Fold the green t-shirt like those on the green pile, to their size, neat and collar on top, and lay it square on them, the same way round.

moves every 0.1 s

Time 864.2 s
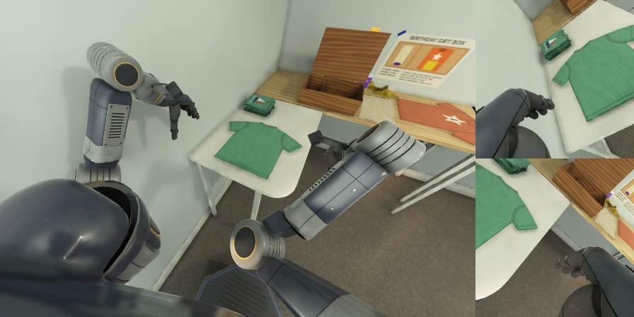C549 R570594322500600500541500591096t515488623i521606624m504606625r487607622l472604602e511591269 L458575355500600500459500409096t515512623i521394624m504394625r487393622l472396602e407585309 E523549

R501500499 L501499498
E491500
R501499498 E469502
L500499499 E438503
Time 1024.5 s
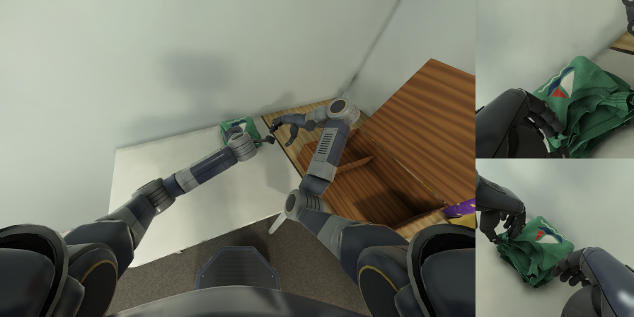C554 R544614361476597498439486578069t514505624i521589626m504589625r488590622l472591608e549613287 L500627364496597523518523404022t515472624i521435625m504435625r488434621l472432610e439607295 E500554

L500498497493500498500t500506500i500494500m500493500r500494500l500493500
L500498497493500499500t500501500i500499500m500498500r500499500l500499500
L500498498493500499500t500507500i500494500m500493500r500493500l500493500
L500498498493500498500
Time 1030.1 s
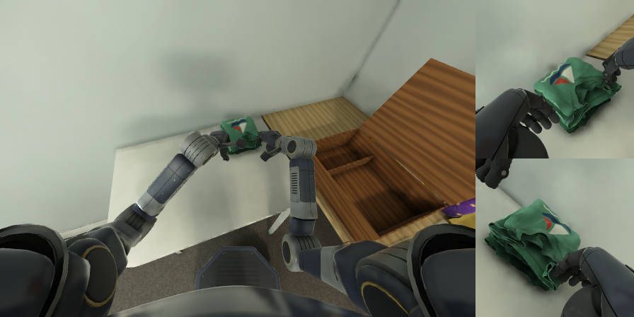C554 R529633361491597522460476589069t514505624i521589626m504589625r488590622l472591608e545626260 L490616346521597514500514401049t515485624i521421625m504421625r487420621l473418610e425616278 E500554

R491500496
R491500496
R491500496
R491500495
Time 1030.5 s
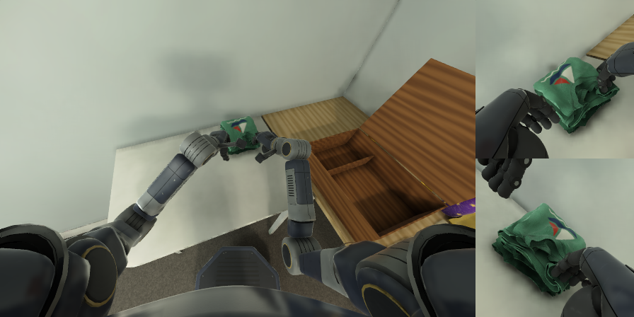C554 R525633360491597522461476589069t514505624i521589626m504589625r488590622l472591608e545626259 L491616346521597514500514401049t515485624i521421625m504421625r487420621l473418610e425616278 E500554

R493500496
hold
hold
hold
hold
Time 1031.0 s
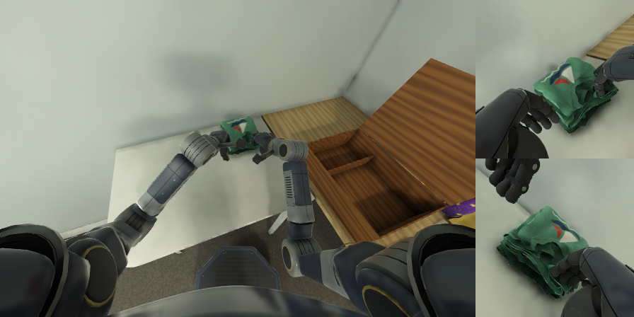C554 R523633359491597522460476589069t514505624i521589626m504589625r488590622l472591608e545626258 L491616346521597514500514401049t515485624i521421625m504421625r487420621l473418610e425616278 E500554

R500495498
R501491496
R503488495
R505487496t501501500i500499500m500498500r500498500l500499501
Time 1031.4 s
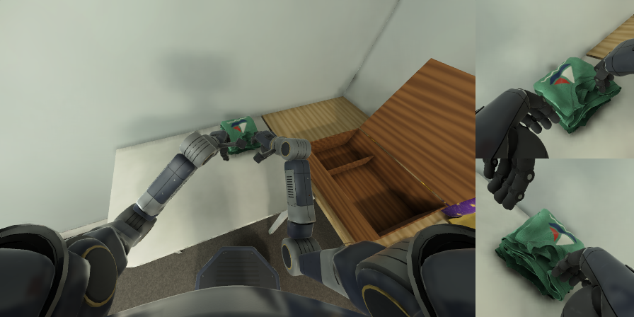C554 R524629358491597522460476589069t514505624i521589626m504589625r488590622l472591608e545626259 L491616346521597514500514401049t515485624i521421625m504421625r487420621l473418610e425616278 E500554

R507488499499499501500t501506501m500499500r500494500l500495501
R509489502497497502500t500503500m500497500r500497500l500497501
R511488505496495502500t500506500m500499500r500496500l500496500
R513486506496494502500t500512499i500495500m500496500r500499500l500501499
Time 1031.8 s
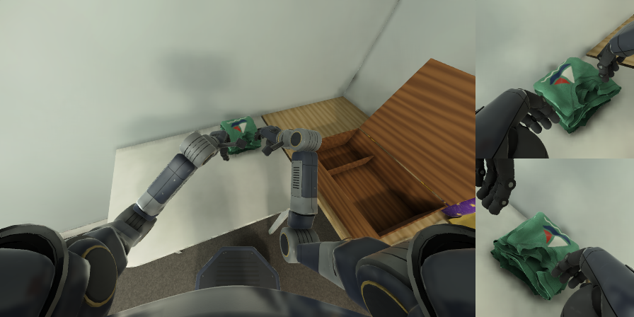C554 R528624359487598517456479587062t515510624i521588626m504587625r488585622l473584611e544624265 L491616346521597514500514401049t515485624i521421625m504421625r487420621l473418610e425616278 E500554

R514485506495493503500t500501500i500497500
R514486506495492503500t500499500i500497500m500496500r500498500l499502498
R515488507495492503500i500498500l499502499e500486529
R515489507495493503500t500499500m500497500r500497500l499503499
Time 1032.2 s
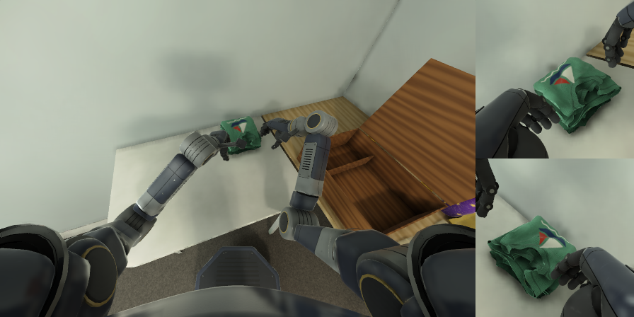C554 R533619362481598509448482584057t515512624i521584626m504583625r488584622l473584610e544619277 L490616346521597514500514401049t515485624i521421625m504421625r487420621l473418610e425616278 E500554

R514490506495493503500t500502500i500500499m500499500l500499499
R514492505496494503500t500510500i500497500m500498500r500497500l500496499
R511494505496495503500t500501500i500500499m500499500
R508496504497496502500t501510499i500494500m500496499
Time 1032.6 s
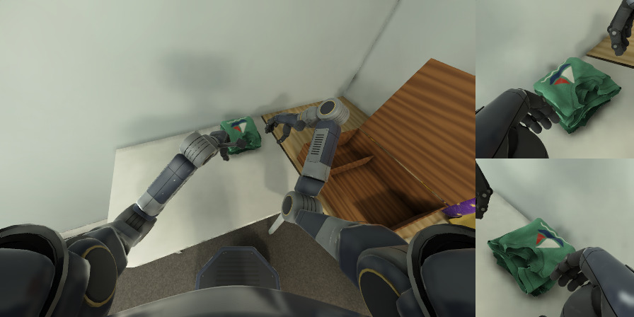C554 R539615364476597499440486579050t515516624i521582625m504581625r488581622l473581609e547613287 L490616346521597514500514401049t515485624i521421625m504421625r487420621l473418610e425616278 E500554

R505498501t500497500i500497500m500498500
R502499499500499500500
hold
hold
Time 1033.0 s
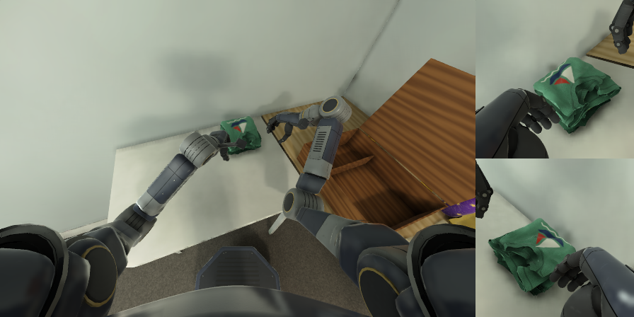C554 R540615365475597498439486578049t515515624i521579625m504579625r488580622l473581609e548612288 L490616346521597514500514401049t515485624i521421625m504421625r487420621l473418610e425616278 E500554

R495500504500501499500t500501500r500498500l500499500
R490500509499502499500t500506500i500497500m500498500r500497500l500498500
R488499513t500502500m500497500
R487499514500501499500t500507499i500496499r500497500l500497500
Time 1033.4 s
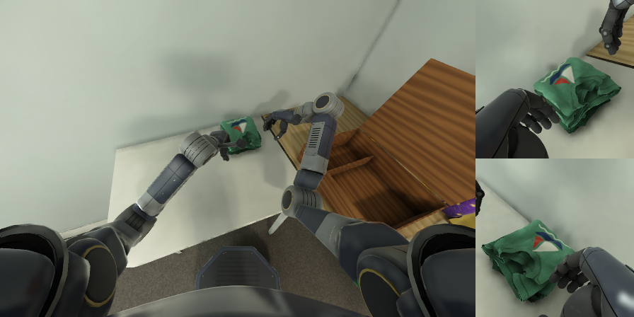C554 R537615368476597498440487579044t515518624i521577625m504578625r488578622l473580609e547610290 L490616346521597514500514401049t515485624i521421625m504421625r487420621l473418610e425616278 E500554

R485499516500502498500t500501500i500498500m500498500
R483499517500502498500t500506500i500497500r500497500l500497500
R482500518500502498500t500499501i500499501m500498500
R482501519499503498500t500505500i500497500m500498500r500497500l500498500
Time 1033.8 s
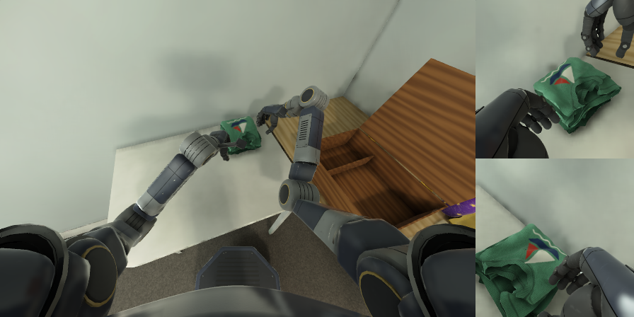C554 R530615377479598497442490581038t515522624i521574625m504576625r488575622l472577609e544607294 L490616346521597514500514401049t515485624i521421625m504421625r487420621l473418610e425616278 E500554

R482501520499503498500t500499500i500499500m500497500
R482502520500502498500t500501500i500498500m500497500r500498500l500498500
R482502519500502498500t500504500i500498500m500499500
R481503519500503498500t500501500i500497500m500497500r500498500l500497500
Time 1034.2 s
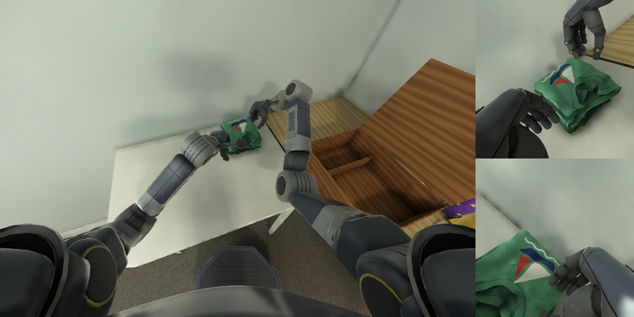C555 R521617387482598496445493583033t515524625i521571625m504572625r488572622l472575609e542601299 L490616346521597514500514401049t515485624i521421625m504421625r487420621l473418610e425616278 E500554

R482503518500502498500t500505499m500498500
R484503517500502498500t499500500i500498500m500497500r500497500l500497500
R485503516500502498500t500505499i500498499m500500499
R486503514500502498500t500500501i500498500m500497500r500497500l500497500
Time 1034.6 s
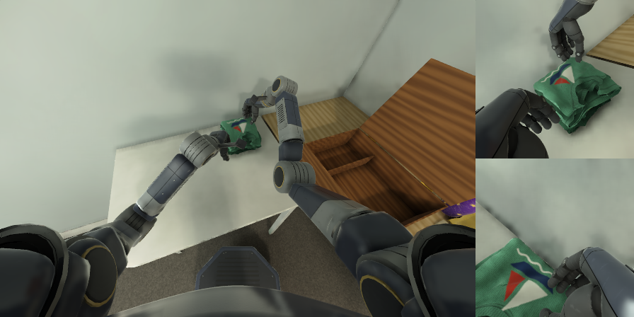C555 R515619394485599496447496585028t515526624i521569625m504570625r488570622l472572609e539594303 L491616346521597514500514401049t515485624i521421625m504421625r487420621l473418610e425616278 E500554

R488502512t501505499i500497500m500498500
R491502510500502499500t501511497i500494499m500496499
R495503506t500499500i500499500m500499500
R498504501501500500500i500501500
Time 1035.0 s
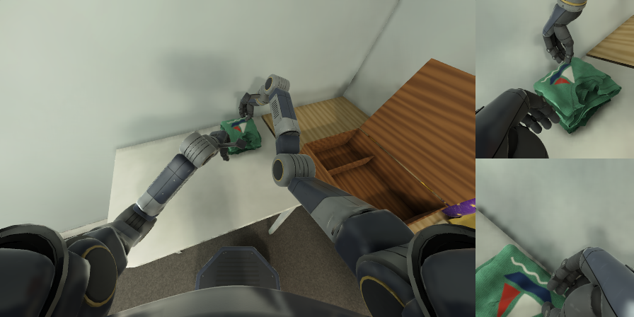C555 R510620399487599496449497586019t515532623i521565625m504567625r488568622l472570609e538589306 L491616346521597514500514401049t515485624i521421625m504421625r487420621l473418610e425616278 E500554

R500506499
R501507499
R501508499
R500508499
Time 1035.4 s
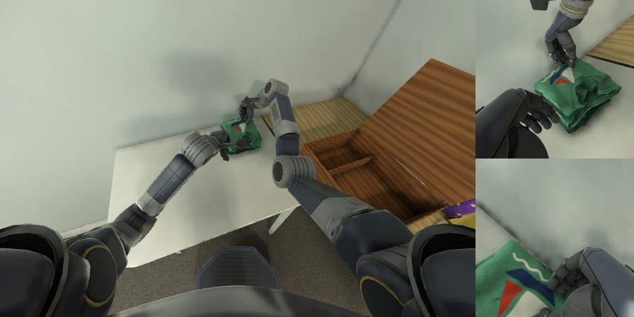C555 R510624400487599496449497586025t515527624i521567625m504567625r488568622l472570609e538590305 L491616346521597514500514401049t515485624i521421625m504421625r487420621l473418610e425616278 E500554

R500508499
R500507499
R501506499
R501505499
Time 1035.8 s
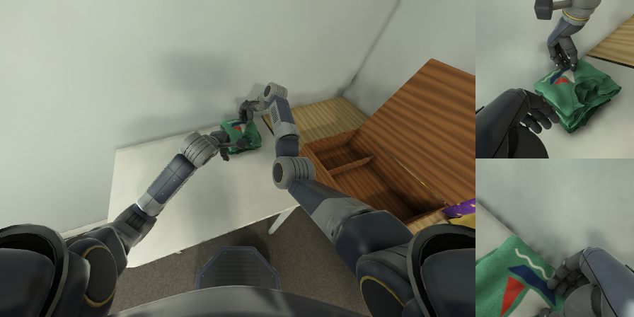C555 R510627400487599496449497586025t515527624i521567625m504567625r488568622l472570609e539591305 L491616346521597514500514401049t515485624i521421625m504421625r487420621l473418610e425616278 E500554

R500502500
R500500501500499500500
R500499502
R500499502500499500500
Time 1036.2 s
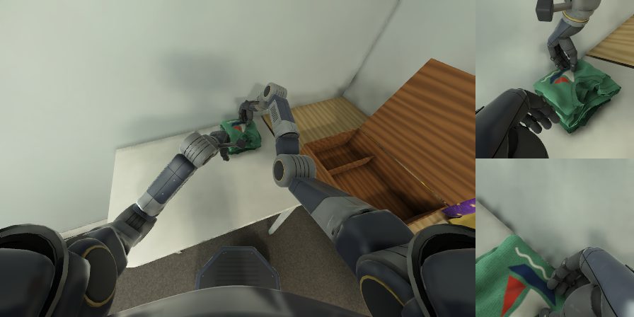C555 R510628401487599496448497585025t515527624i521567625m504567625r488568622l472570609e539590306 L491616346521597514500514401049t515485624i521421625m504421625r487420621l473418610e425616278 E500554

R500499502
R500499502500499500500
R500499502
R500499502501499500500
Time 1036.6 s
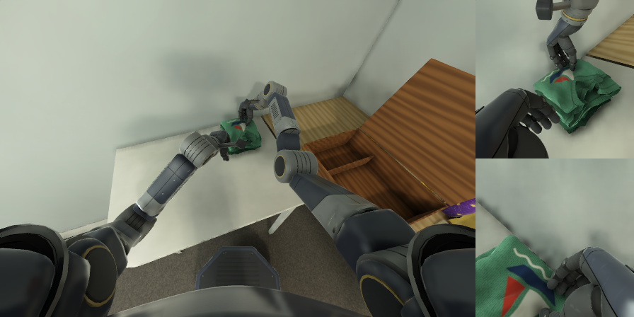C555 R510628402487599495447497585025t515527624i521567625m504567625r488568622l472570609e539587307 L491616346521597514500514401049t515485624i521421625m504421625r487420621l473418610e425616278 E500554

hold
hold
hold
hold
R500499498
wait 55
R501499497
